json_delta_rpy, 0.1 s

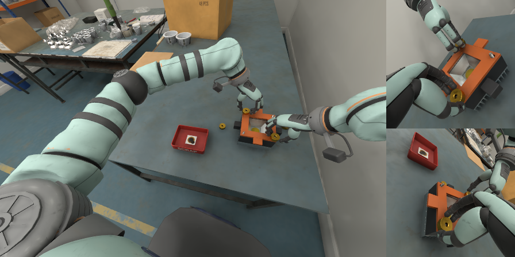R 487 -100 89, 0 -1 -100, 48 88 -1, 26, tips 12 21 104, 19 60 105, 4 60 105. L 575 4 90, 0 1 -100, 8 100 1, 26, tips 13 -21 104, 18 -59 105, 3 -59 104. Base. Camera 215 32 465, 49 29 -82, 36 -92 -11

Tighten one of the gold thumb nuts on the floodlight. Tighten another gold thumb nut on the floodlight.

{"right": {"position": {"x": 0.8, "y": 0.3, "z": -0.6}, "rotation": {"roll": 0.0, "pitch": 0.0, "yaw": 11.4}, "grip": 0.46}, "left": {"position": {"x": 0.4, "y": -0.7, "z": -0.4}, "rotation": {"roll": 0.1, "pitch": -0.1, "yaw": 12.0}, "grip": 0.45, "index": {"index_x": 0.0, "index_y": 1.2, "index_z": 0.0}}}
